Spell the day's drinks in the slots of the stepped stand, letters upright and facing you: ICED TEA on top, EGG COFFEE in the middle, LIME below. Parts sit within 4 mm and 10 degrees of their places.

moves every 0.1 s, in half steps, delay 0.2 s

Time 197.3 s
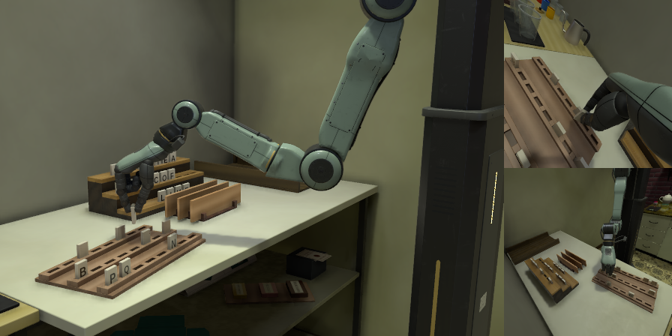C512 R429593582495600500400495495000t519546649i522568651m508554578r486551570e542565576

R491508547498462501500
R492510545500462500500
R490510546500464500500
R490510546500464500500
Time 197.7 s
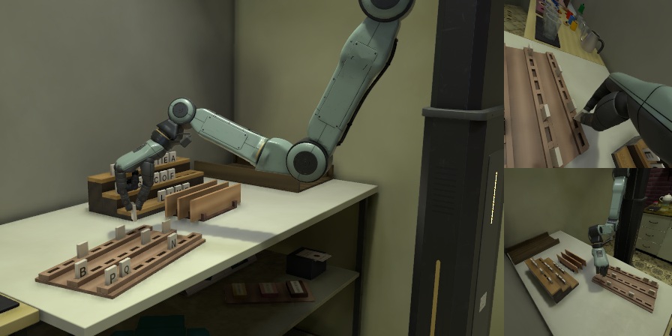C512 R426595593495600498406495466000t519546649i522568651m508554578r486551570e535562583

R490512546500462500500
R490514546500462500500
R491516547500464500500
R492516545500464500500
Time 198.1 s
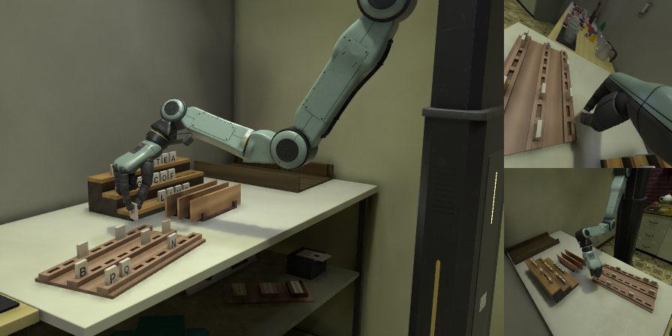C512 R424597602496600496420495441000t519546649i522568651m508554578r486551570e525556592

R491518543500466500500
R491520540500470500500
R491520536501474502500
R493522527503480501500t503509498
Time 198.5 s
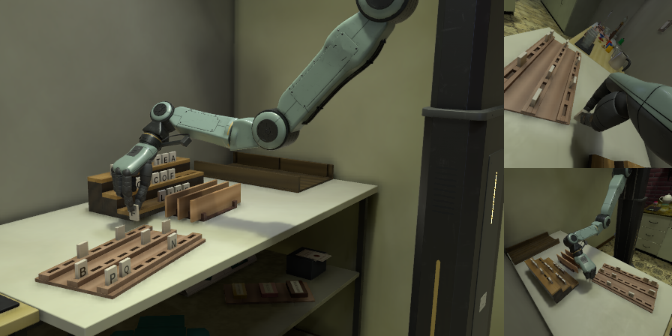C512 R422601612497600495439494421000t519546649i522568651m508554578r486551570e514545602

R497522518502488499500
R499516510500494500500
hold
hold
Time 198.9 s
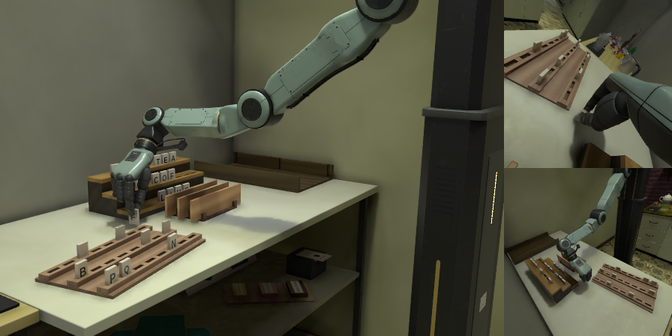C512 R421606619498600495452494412000t519545649i522568651m508554578r486551570e505534609

hold
R500500500
R501504502497500502500
R502506503494500501500t502507498i501494498
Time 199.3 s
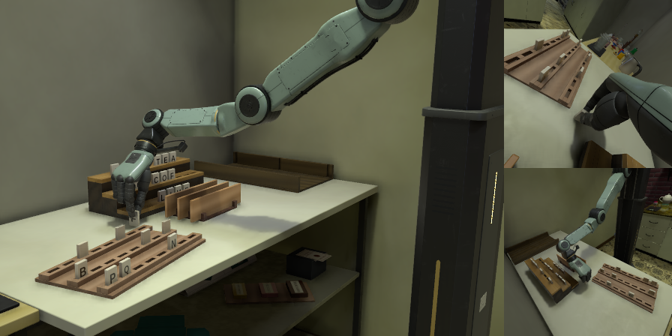C512 R421607619497600495453494412000t519545649i522568651m508554578r486551570e505532610

R502506503496500500500t500502499i500498499
R501504502t500499500i500501500
R500504500
R500502500t500499500i500501500
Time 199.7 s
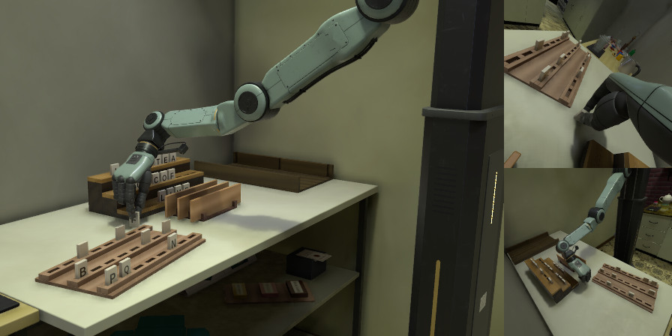C512 R421608619497600492453491412000t519545649i522568651m508554578r486551570e504531612

Ri500501500
R500498500t500497500i499503500
R500488500t500494500i499506500m500500502r500499503
R502478499t500494499i499506499r500498506
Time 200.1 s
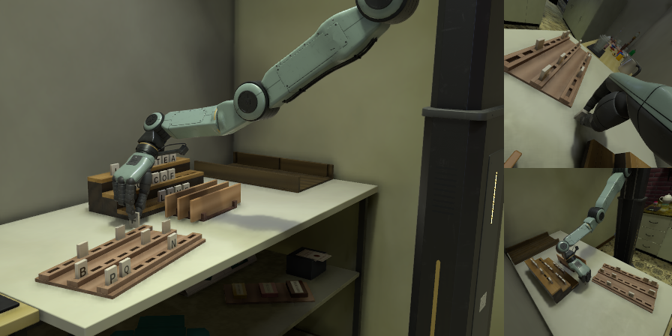C512 R421609619497600492453491412000t519543649i522570651m508554578r486551570e504530612

R506474494508500498500i500503499m500497506r500499506
R510472489515500494500m500499505r500499506
R508478490512516493500
R502490496505540497500m500500503r500499503
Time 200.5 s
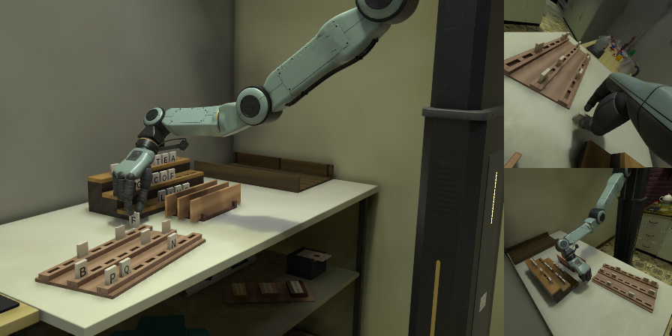C512 R421605619497600494453494412007t519538649i521575650m508553580r486549575e506534610

R502500499502558499500m500500503
R500502500500568500500
R500500500500572500500m499500503
R502500499500572500500
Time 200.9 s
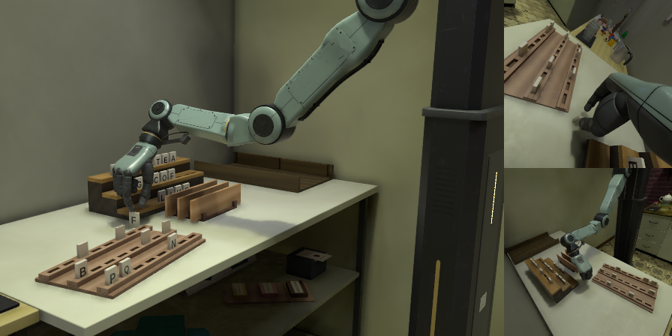C512 R423602618500600500431501427007t519537648i521575650m508552586r486548579e515546603

R499500498500570500500m500500503
R499502498501568502500m500501502
R500502500501564502500
R500502500500562500500
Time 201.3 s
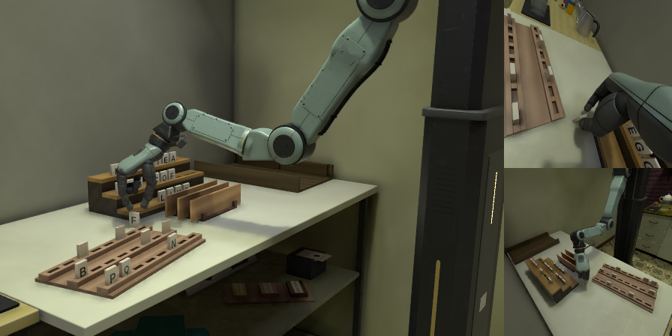C512 R423602618501600500404501474007t519537648i521575650m508552589r486548579e526556594

R499500498500562500500
R499500498502562499500
R500502500502562499500
R500502500502562499500
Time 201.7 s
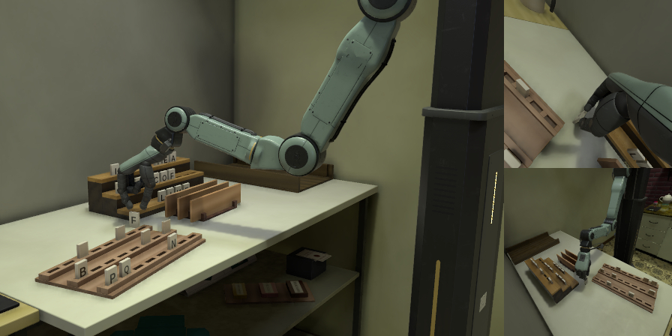C512 R423602618500600499402500522008t519537648i521575650m508553590r486548579e532560587

R500502500502564499500
R499500498502566499500
R499502498502566499500
R499502498501568497500
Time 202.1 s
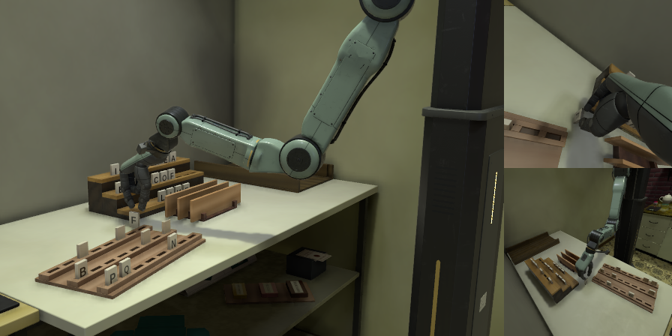C512 R423602618500600499424500565008t519537648i521575650m508553590r486548579e531560582

R500500500499570498500
R498500501499574498500
R500500500501574497500
R499500498501574497500
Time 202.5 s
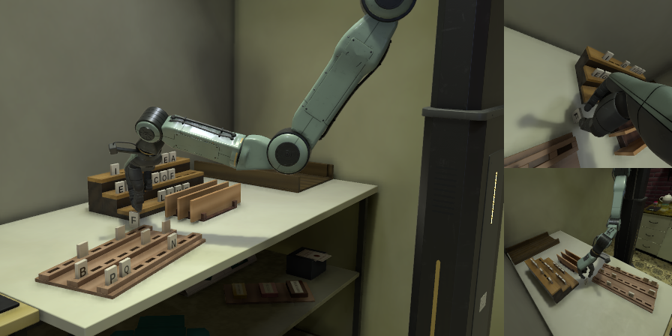C512 R423602618499600499467500594008t519537648i521575650m508553590r486548579e522556579

R499500498501570497500
R500498500501562497500
R502498499499548498500
R502498499499526498500
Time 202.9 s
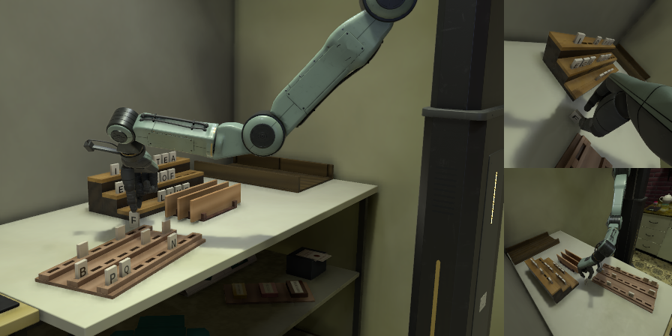C512 R422602618499600500522500598008t519537648i521575650m508553590r486548579e506545578

hold
hold
hold
hold
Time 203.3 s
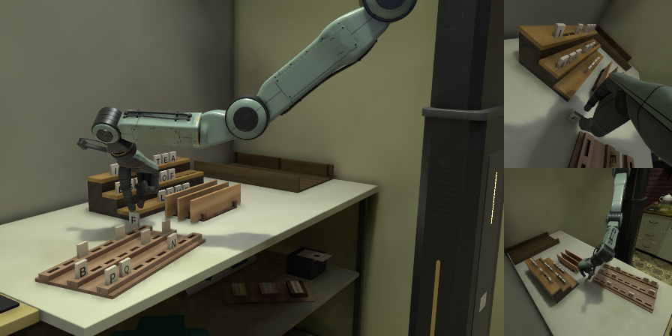C512 R423602618500600500544500590008t519537648i521575650m508553590r486548579e499537579

R498500501
hold
hold
hold
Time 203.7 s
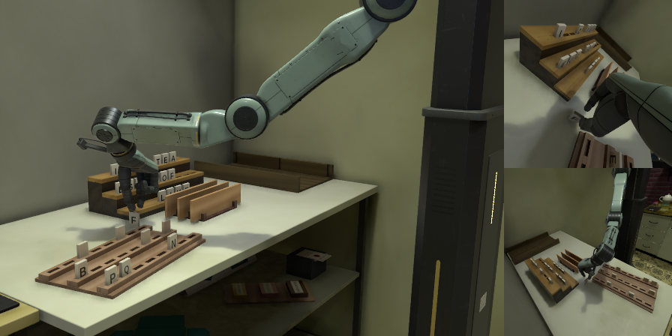C512 R422602618500600500543500590008t519537648i521575650m508553590r486548579e498537579

R494512501503502498500
R489524502509506495500
R489526502508506498500t500504500i500497500
R494524501i500496500
R499518503500500500500t500504500
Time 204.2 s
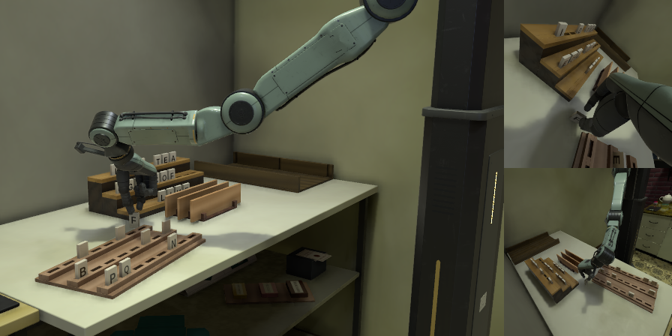C512 R421604619502600503545496589008t519537648i521575650m508553590r486548579e494532579

R501510502t500504500i500496500
Ri500496500
R500502500t500504500i500496500
Rt500504500i500495500
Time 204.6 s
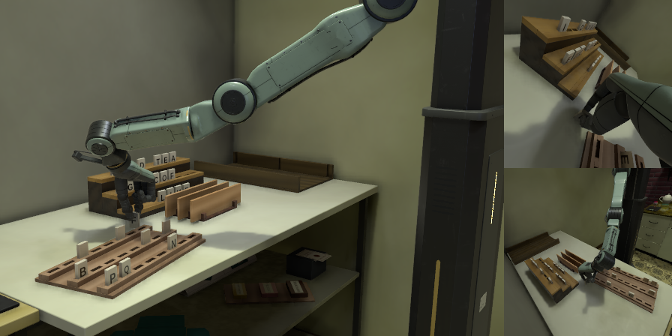C512 R421608619502600504546495589001t519542648i521571650m508553590r486548579e491528579

R500498500t501500500i500499500
R499490503t501503499i501495498m500500498r500500499
R501480506500498500500t501505498i501494497m500499496r501500496
R504470519500492500500t500507498i501493498
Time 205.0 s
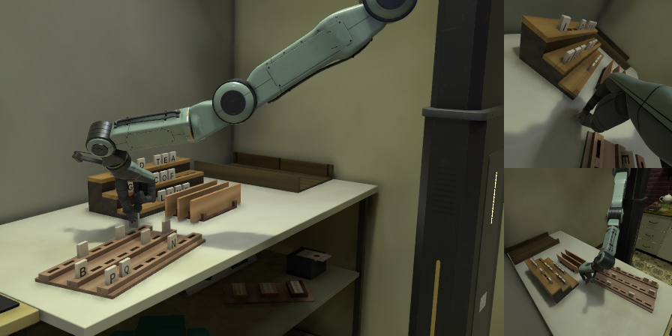C512 R421608619502600504546495589000t519544649i522568651m508553590r486548579e491528579

R509464534500486500500i501494499m500500496r500500496
R512460551500480500500m500500496r500500497
R515460565500472500500i501494498m500500496r500500497
R517460571502468499500t501506498m500500496r500501497
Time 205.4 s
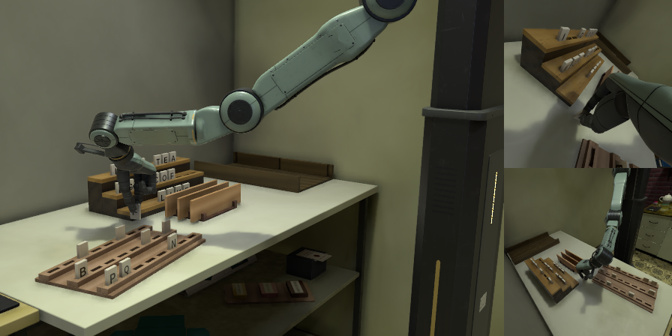C512 R421602623502600504541495591000t519544648i522567650m508552586r487548575e496534580

R517462576502464499500
R518464578501464502500m500500497r500501498
R518466578501464502500
R518468578500462500500m500501498r500501498
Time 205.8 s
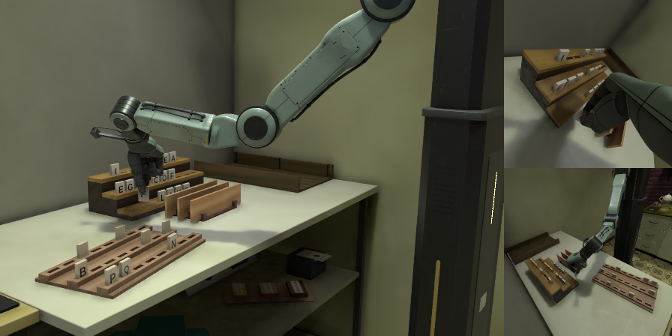C512 R425593638501600505518495598000t519544648i522567650m508552581r487549571e507544586

R518470578500462500500
R518472578503464501500
R517472576503464501500
R517474576501462502500
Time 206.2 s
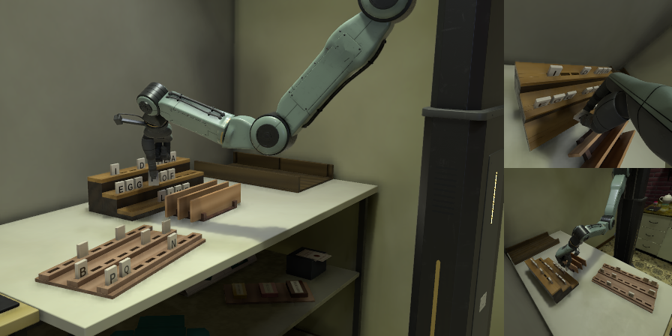C512 R429586656500600504489496599000t519544648i522567650m508553579r487550569e515549593

R518474578501462502500
R518476578500464500500
R518478578500464500500
R518482578501462502500
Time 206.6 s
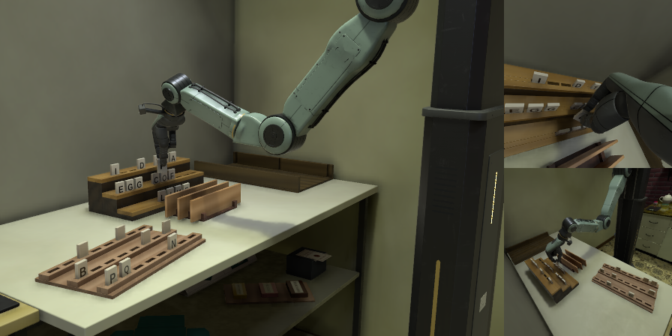C512 R432580673498600505461495592000t519544648i522567650m508553578r487550569e520550602

R516484579501462502500
R518488578500464500500
R517494576500466500500
R515508565499472503500
